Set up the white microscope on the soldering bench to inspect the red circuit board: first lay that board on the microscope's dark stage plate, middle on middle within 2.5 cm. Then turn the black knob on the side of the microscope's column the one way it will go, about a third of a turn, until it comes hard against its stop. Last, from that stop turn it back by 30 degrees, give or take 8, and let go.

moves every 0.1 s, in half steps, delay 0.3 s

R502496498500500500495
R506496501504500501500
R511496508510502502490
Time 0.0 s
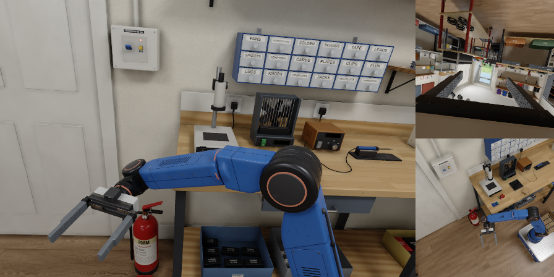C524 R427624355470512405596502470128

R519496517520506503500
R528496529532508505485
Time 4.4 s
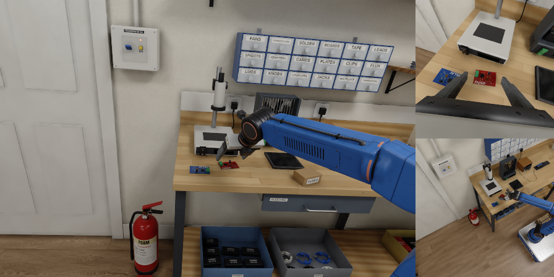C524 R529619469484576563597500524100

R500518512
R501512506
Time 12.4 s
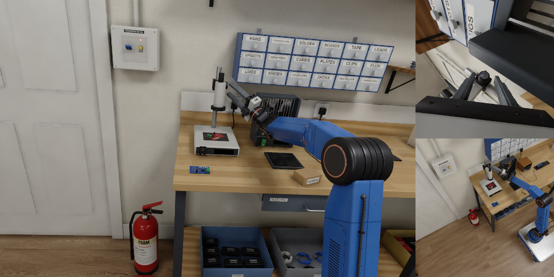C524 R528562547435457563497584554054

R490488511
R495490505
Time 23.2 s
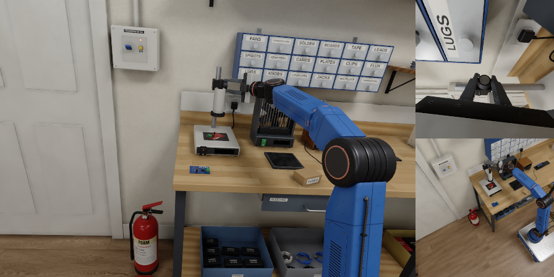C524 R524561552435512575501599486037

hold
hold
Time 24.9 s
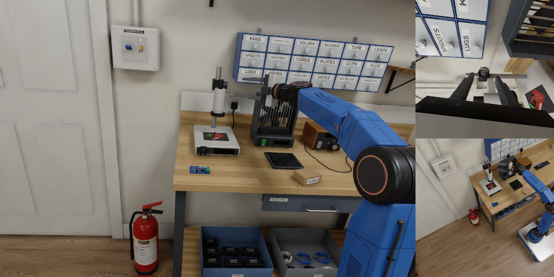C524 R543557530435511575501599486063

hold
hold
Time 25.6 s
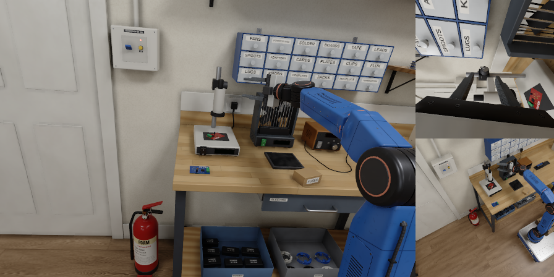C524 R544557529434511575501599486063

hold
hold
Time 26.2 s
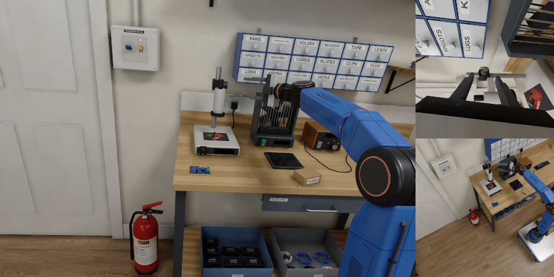C524 R544557529435511575501599486063

hold
hold
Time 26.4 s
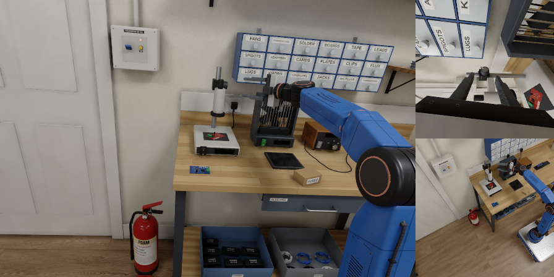C524 R544557529435511575501599486063

done
